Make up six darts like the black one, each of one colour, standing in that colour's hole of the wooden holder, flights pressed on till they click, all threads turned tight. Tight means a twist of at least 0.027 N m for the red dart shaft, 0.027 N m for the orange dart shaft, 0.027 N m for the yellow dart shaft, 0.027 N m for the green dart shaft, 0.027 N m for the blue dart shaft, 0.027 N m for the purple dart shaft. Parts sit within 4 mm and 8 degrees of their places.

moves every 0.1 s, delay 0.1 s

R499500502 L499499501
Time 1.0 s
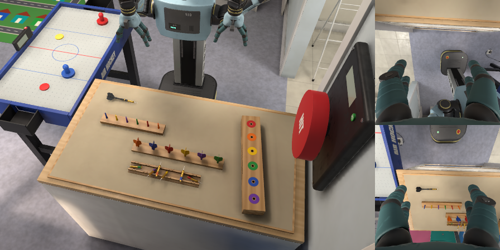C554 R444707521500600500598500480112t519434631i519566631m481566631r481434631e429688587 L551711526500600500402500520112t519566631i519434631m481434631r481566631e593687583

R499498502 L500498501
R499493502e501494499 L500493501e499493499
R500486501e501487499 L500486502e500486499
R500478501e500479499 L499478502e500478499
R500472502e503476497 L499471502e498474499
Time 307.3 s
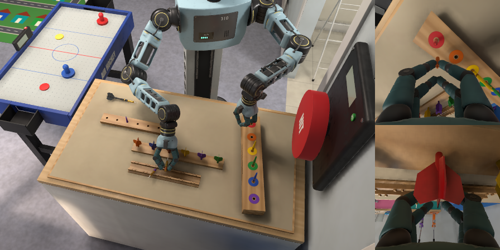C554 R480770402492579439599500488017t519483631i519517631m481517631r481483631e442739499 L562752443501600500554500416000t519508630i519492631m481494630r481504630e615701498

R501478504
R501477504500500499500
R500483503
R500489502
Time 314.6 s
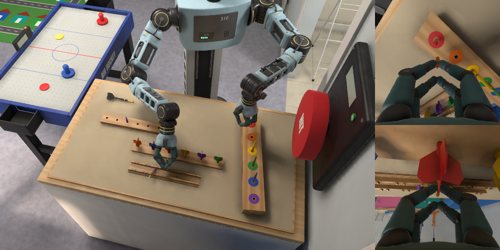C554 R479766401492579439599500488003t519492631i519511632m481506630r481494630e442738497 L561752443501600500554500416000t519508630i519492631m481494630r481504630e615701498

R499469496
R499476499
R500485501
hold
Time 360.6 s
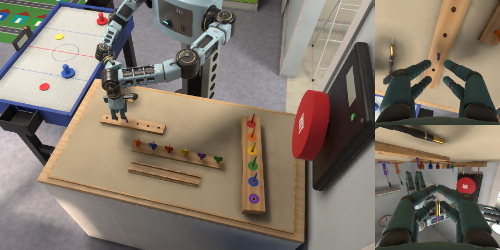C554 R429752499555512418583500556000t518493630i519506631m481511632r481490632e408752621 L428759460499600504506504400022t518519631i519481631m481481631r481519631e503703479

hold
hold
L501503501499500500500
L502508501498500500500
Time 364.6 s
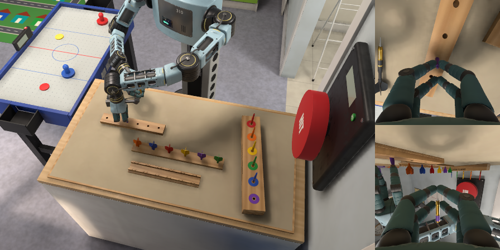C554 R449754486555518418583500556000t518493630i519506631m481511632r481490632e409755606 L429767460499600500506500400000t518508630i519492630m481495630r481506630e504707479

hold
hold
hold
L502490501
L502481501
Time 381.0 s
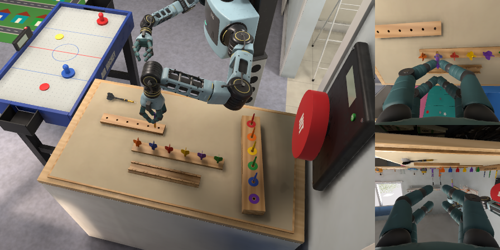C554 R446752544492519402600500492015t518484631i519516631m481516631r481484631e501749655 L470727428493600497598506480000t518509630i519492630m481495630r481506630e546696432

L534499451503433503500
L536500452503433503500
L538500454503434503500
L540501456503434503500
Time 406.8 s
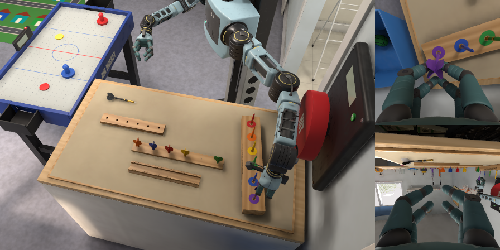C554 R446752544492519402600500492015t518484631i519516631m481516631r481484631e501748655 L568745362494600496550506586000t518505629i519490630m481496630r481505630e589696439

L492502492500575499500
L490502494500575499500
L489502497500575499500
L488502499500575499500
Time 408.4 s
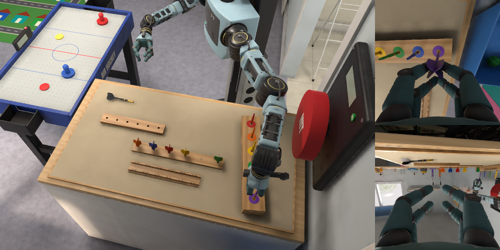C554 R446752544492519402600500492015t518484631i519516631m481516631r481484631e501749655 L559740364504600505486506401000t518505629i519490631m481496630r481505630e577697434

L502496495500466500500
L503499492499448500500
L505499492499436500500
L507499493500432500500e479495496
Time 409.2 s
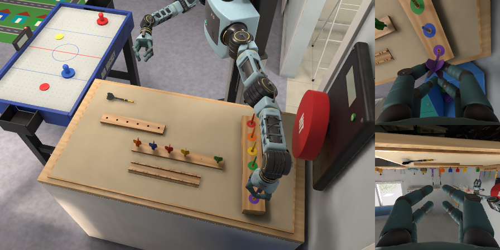C554 R446752544492519402600500492015t518484631i519516631m481516631r481484631e501748655 L562739359496600505589506455000t518505629i519490631m481496630r481505630e566695432

L513498503500430500500
L512498505500430500500
L510499508500430500500
L509500510499430501500
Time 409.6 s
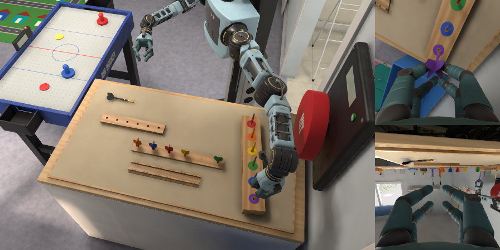C554 R446752544492519402600500492015t518484631i519516631m481516631r481484631e501748655 L566738359494600500593505536000t518505629i519490631m481496630r481505630e575696434

L507500512499430501500
L506499513500430501500e527503512
L503499513500430501500
L501499513500430501500
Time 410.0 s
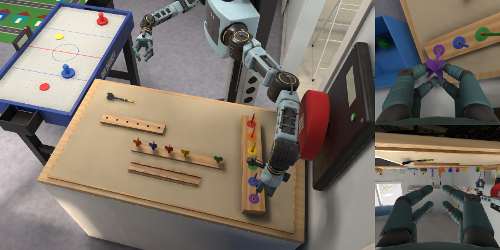C554 R446751544492519402600500492015t518484631i519516631m481516631r481484631e501748655 L569738363496600495537506593000t518505629i519490631m481496630r481505630e587695439

L498499512499430501500
L497499512499430501500
L494499511499430501500
L493499509500430501500
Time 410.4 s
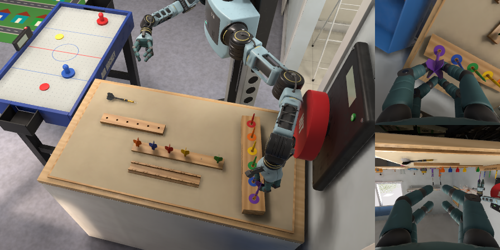C554 R446752544492519402600500492015t518484631i519516631m481516631r481484631e502748655 L568739366501600493456507590000t518505629i519490631m481496630r481505630e593696441

L491499507500430501500
L490499505500430501500
L489499503500430501500
L489499501500430501500
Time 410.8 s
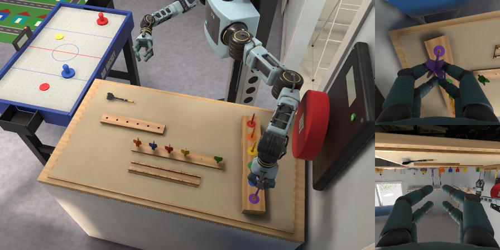C554 R446752544492519402600500492015t518484631i519516631m481516631r481484631e501748655 L565739368505600495404506529000t518505629i519490631m481496630r481505630e592696441

L489499498500430500500e480504489
L491499497500433500500
L493499497499449500500
L496499498499467500500
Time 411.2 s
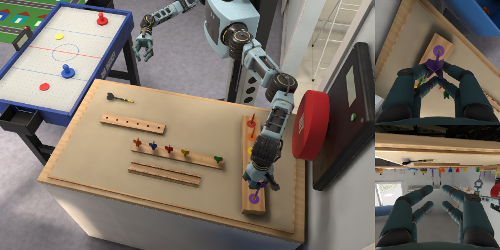C554 R446752544492519402600500492015t518484631i519516631m481516631r481484631e501748655 L561739368506600501413506451000t518505629i519490631m481496630r481505630e586696438

L499499499499481499500
L500499499500486499500
L500499499500487500500
L499499499500488500500
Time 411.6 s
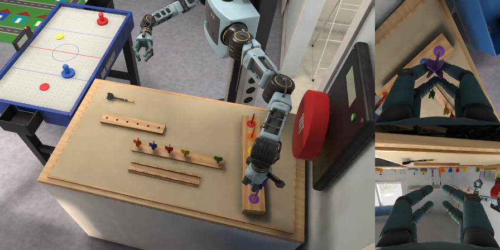C554 R446752544492519402600500492015t518484631i519516631m481516631r481484631e501748655 L561739367507600502429506430000t518505629i519490631m481496630r481505630e583697437

L499499500500488500500
L500498500500488500500
L500499500500487500500
Re500500500 L501500500500487500500e494508498
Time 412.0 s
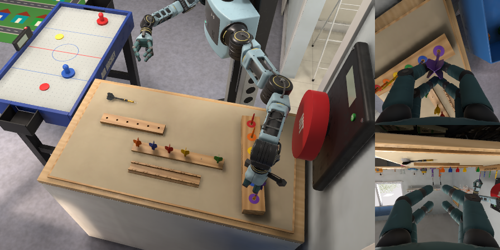C554 R446752544492519402600500492015t518484631i519516631m481516631r481484631e501748655 L560739366506600503440506420000t518505629i519490631m481496630r481505630e581696436

Re500500500 L500500500499488500500e492514497
L499498500499491500500
hold
hold
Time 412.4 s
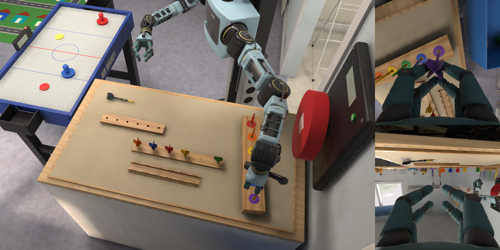C554 R446752544492519402600500492015t518484631i519516631m481516631r481484631e501748655 L560739366506600503451506413000t518505629i519490631m481496630r481505630e580700435

hold
hold
L500500501
L500500501501500500500
L500502501
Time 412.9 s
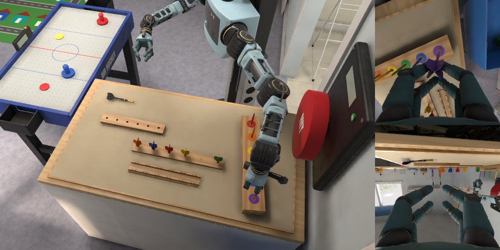C554 R446752544492519402600500492015t518484631i519516631m481516631r481484631e501748655 L560739366506600503451506413000t518505629i519490631m481496630r481505630e579700435

L500504501
L500509501
L501513501e499506501
L501515501e500509500
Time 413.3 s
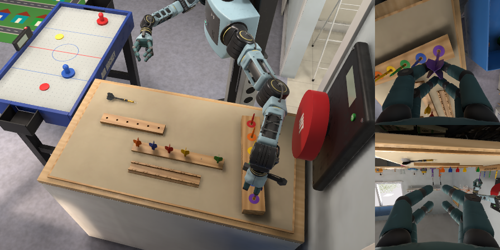C554 R446752544492519402600500492015t518484631i519516631m481516631r481484631e501748655 L559741366506600504452507413000t518505629i519490631m481496630r481505630e579700435

L501514502500504501500e501512501
L503510505500524501500e507512502
L505504508500546501500e514513506
L508503509500563500500
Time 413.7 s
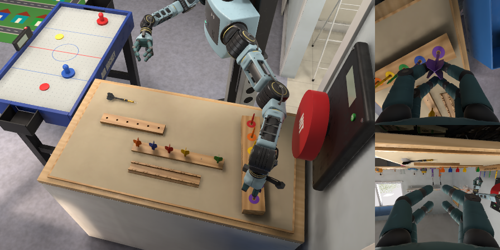C554 R446752544492519402600500492015t518484631i519516631m481516631r481484631e501748655 L560745366506600504440507421000t518505629i519490631m481496630r481505630e579703435

L510503508500570500500
L512503506500572500500
L513503504501572500500
L514503502501572500500e515507509
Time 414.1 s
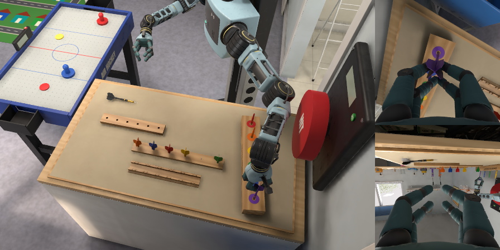C554 R446752544492519402600500492015t518484631i519516631m481516631r481484631e501749655 L563745369507600497401507489000t518505629i519490631m481496630r481505630e586707438

L513503499501573500500
L512503496500573500500
L512503494500573500500
L510503492501572500500
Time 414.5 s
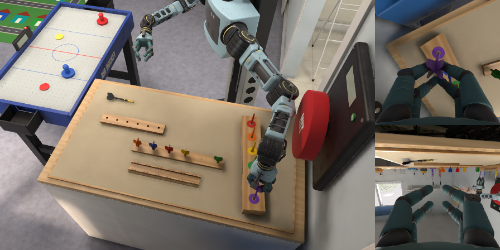C554 R446752545492518402600500492015t518484631i519516631m481516631r481484631e501748655 L566745368503600492426507567000t518505629i519490631m481496630r481505630e591708441

L509503490501572500500
L506503488500572500500e492494495
L503503488500572500500e487493492
L500503488499572499500e484491490
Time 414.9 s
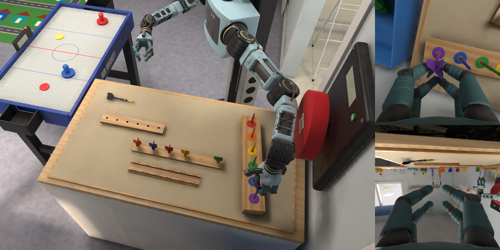C554 R446752545492518402600500492015t518484631i519516631m481516631r481484631e501748655 L568745365496600493501507600000t518505629i519490631m481496630r481505630e591706441

L498503488499572499500e479489488
L496503489499573499500
L494503490499573499500
L492503492499572499500
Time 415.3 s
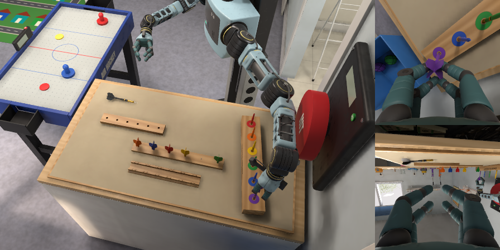C554 R446752545492519402600500492015t518484631i519516631m481516631r481484631e501749655 L567745361491600498576508565000t518505629i519490631m481496630r481505630e584703437

L490503494499572499500
L489503497499572499500
L489503499499572499500
L489503501499572500500
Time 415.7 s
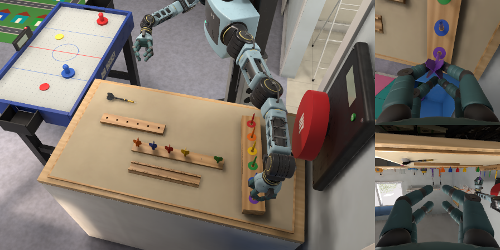C554 R446752545492519402600500492015t518484631i519516631m481516631r481484631e501749655 L564745360493600504599508486000t518505629i519490631m481496630r481505630e572698433

L490503503499573500500
L491503506499573500500
L493503508499573500500
L495503510500572500500
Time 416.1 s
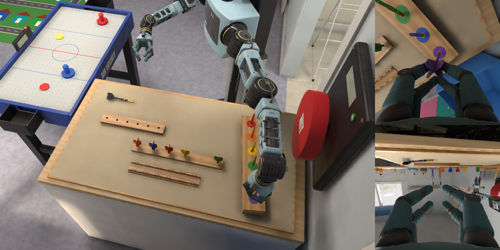C554 R446752544492519402600500492015t518484631i519516631m481516631r481484631e501749655 L560745362499600508545507411000t518505629i519490631m481496630r481505630e569697433

L497502510500568500500
L499497508500549501500
L501491504
L501484502500509501500
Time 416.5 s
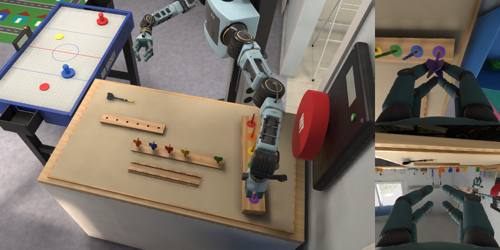C554 R446752544492519402600500492015t518484631i519516631m481516631r481484631e501749655 L559745364504600507487507401000t518505629i519490631m481496630r481505630e575699434

L501479502500501501500
L500483501500494500500
L501490499500484500500
L502496495500466500500
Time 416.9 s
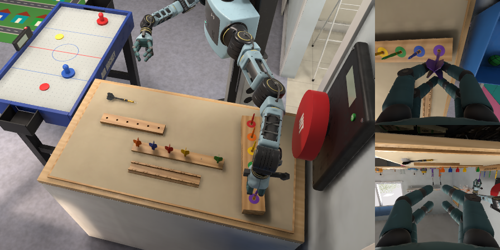C554 R446752544492519402600500492015t518484631i519516631m481516631r481484631e501749655 L559739364503600507486507401000t518505629i519490631m481496630r481505630e574698434

L503499493500448500500
L505499492500436500500
L507499492500432499500
L509499494500431499500e472484498
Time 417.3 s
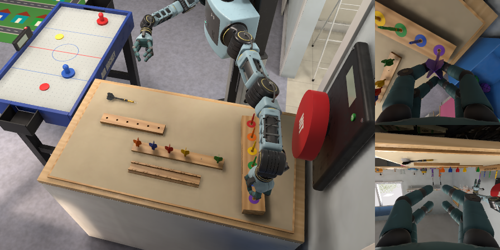C554 R446752544492519402600500492015t518484631i519516631m481516631r481484631e501749655 L560739361498600508545508411000t518505629i519490631m481496630r481505630e568696433

L510500496501430499500e487491499
L511500498501430499500e515505502
L513499500500430500500e535514504
Re499500500 L514499502500430500500e543519507
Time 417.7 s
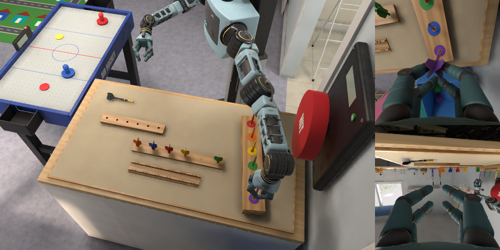C554 R446752544492519402600500492015t518484631i519516631m481516631r481484631e501748655 L563739359494600505596508473000t518505629i519490631m481496630r481505630e563693432

L513498505500431500500
L509500508500431501500
L508500510500430500500
L507500511500430501500
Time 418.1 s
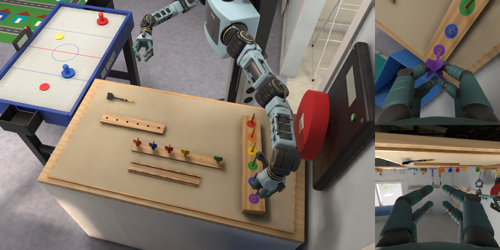C554 R446752544492519402600500492015t518484631i519516631m481516631r481484631e501748655 L567739360493600499585507551000t518505629i519490631m481496630r481505630e577699435

L506499513500430501500e523517510
L504499513500430501500
L501499513501430501500
L499500513501430501500
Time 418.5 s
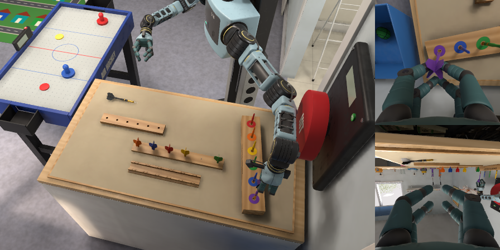C554 R446751544492519402600500492015t518484631i519516631m481516631r481484631e501748655 L569739363496600493520508598000t518505629i519490631m481496630r481505630e587705439

L496499512500430501500
L494499511500430500500
L493499510500430500500
L491499507501430501500e492503496
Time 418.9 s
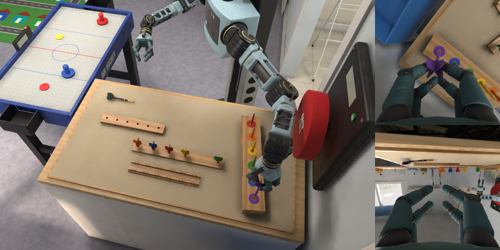C554 R446752544492519402600500492015t518484631i519516631m481516631r481484631e501748655 L567739367502600492442507581000t518505629i519490631m481496630r481505630e590707440

L490499505501430501500
L489498503500430501500
L489498501500430500500
L490499499500430499500
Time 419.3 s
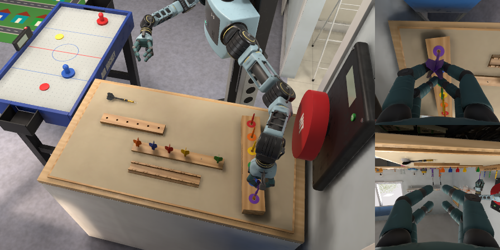C554 R446752544492519402600500492015t518484631i519516631m481516631r481484631e501748655 L564739368506600497401506512000t518505629i519490631m481496630r481505630e587708439

L490499496500430500500
L491499494500430500500
L493499493500433500500
L496498495500453500500
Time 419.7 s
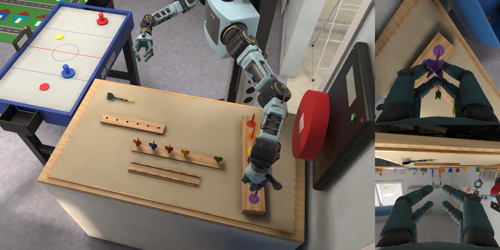C554 R446752544492519402600500492015t518484631i519516631m481516631r481484631e501748655 L560739366506600503431507428000t518505629i519490631m481496630r481505630e579703435

L499498498500475500500
hold
hold
hold
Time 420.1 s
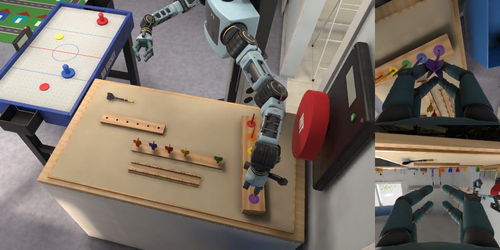C554 R446752544492519402600500492015t518484631i519516631m481516631r481484631e501748655 L560739366505600505449507414000t518505629i519490631m481496630r481505630e577701435

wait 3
L501500501500500499500
L501501501500500498500
L500503501
L500506502
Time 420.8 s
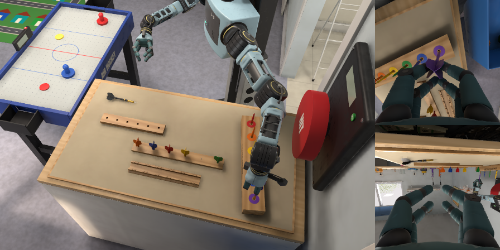C554 R446752544492519402600500492015t518484631i519516631m481516631r481484631e501748655 L560739366507600505449508415000t518505629i519490631m481496630r481505630e577701435

L501512502
L501517502
L501518501
L501515502500503500500
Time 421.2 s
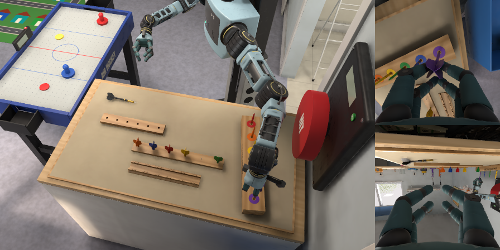C554 R446752544492519402600500492015t518484631i519516631m481516631r481484631e501748655 L560744366507600505449508415000t518505629i519490631m481496630r481505630e578702435

L503509504500523500500e507509503
L506508507501545500500e515515508
L509508507501562501500
L511508506501569501500
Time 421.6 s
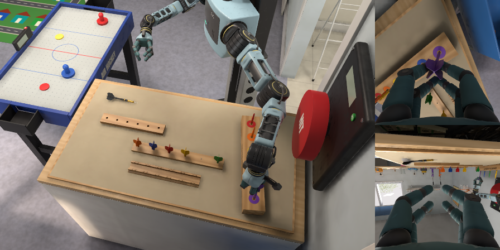C554 R446752545492518402600500492015t518484631i519516631m481516631r481484631e501748655 L560745368510600502425508434000t518505629i519490631m481496630r481505630e580704436

L513508504502570500500
L514508502502571500500
L514508500502571500500e516508509
L514508498502571500500e515507510
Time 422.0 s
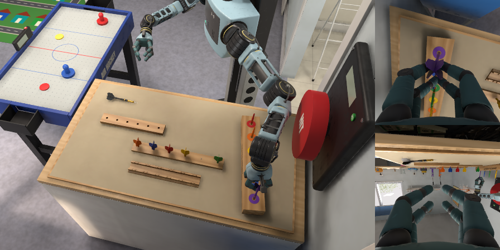C554 R446752545492518402600500492015t518484631i519516631m481516631r481484631e501748655 L564745369509599494401509510000t518505629i519490631m481496630r481505630e587708439

L513508495502571500500e510505507
L512508493502571499500
L511508491502571499500
L509508489502571499500
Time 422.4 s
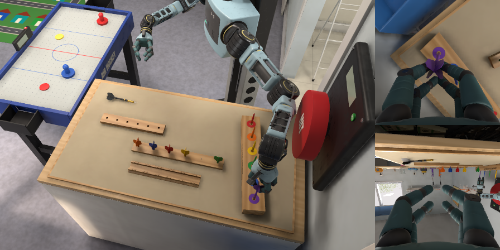C554 R446752545492518402600500492015t518484631i519516631m481516631r481484631e501748655 L567745368502599490441510580000t518505629i519490631m481496630r481505630e592709442

L507508488502571499500
L504508487501571498500
L502508487501571498500e484492490
L499507487501571498500e479490489
